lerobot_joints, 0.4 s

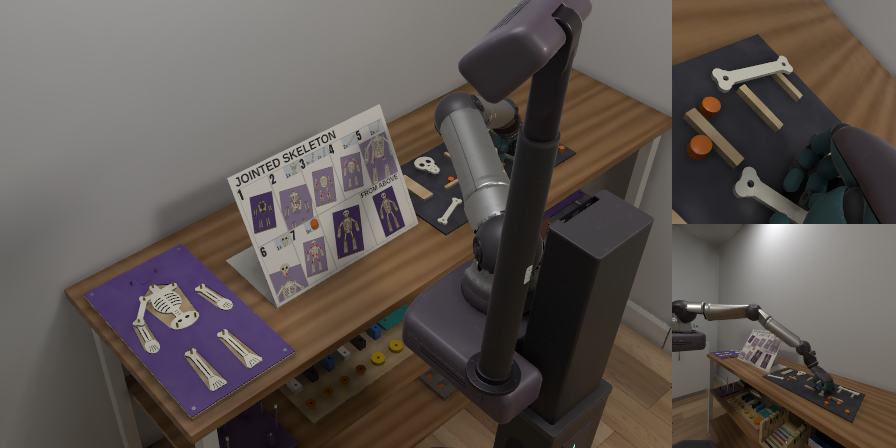R joints 32 85 -43 49 39 25 18, 509 -576 4, 0 0 -100, 22 -97 -1, 9, tips 18 30 107, 18 64 108, 6 43 74, -10 40 66, -21 39 60. Torso joints 737. Base. Camera -570 926 1364, 57 -49 -66, -65 -76 0
{"j1.pos": 32.0, "j2.pos": 84.8, "j3.pos": -43.2, "j4.pos": 49.1, "j5.pos": 39.0, "j6.pos": 24.7, "j7.pos": 18.3, "grip.pos": 10, "thumb_x.pos": 17.9, "thumb_y.pos": 29.5, "thumb_z.pos": 106.6, "index_x.pos": 17.5, "index_y.pos": 64.4, "index_z.pos": 108.3, "middle_x.pos": 6.3, "middle_y.pos": 43.1, "middle_z.pos": 73.8, "ring_x.pos": -9.6, "ring_y.pos": 40.0, "ring_z.pos": 66.0, "little_x.pos": -21.4, "little_y.pos": 39.1, "little_z.pos": 59.5, "t1.pos": 737.4, "forward.pos": 0.0, "left.pos": 0.0, "turn_left.pos": 0.0}

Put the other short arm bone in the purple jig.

{"j1.pos": 31.8, "j2.pos": 84.6, "j3.pos": -43.0, "j4.pos": 49.7, "j5.pos": 39.1, "j6.pos": 24.4, "j7.pos": 18.1, "grip.pos": 5, "thumb_x.pos": 17.6, "thumb_y.pos": 34.3, "thumb_z.pos": 106.4, "index_x.pos": 18.5, "index_y.pos": 58.4, "index_z.pos": 108.3, "middle_x.pos": 6.3, "middle_y.pos": 43.3, "middle_z.pos": 73.8, "ring_x.pos": -9.7, "ring_y.pos": 40.0, "ring_z.pos": 65.8, "little_x.pos": -21.3, "little_y.pos": 39.1, "little_z.pos": 58.9, "t1.pos": 737.4, "forward.pos": 0.0, "left.pos": 0.1, "turn_left.pos": 0.0}
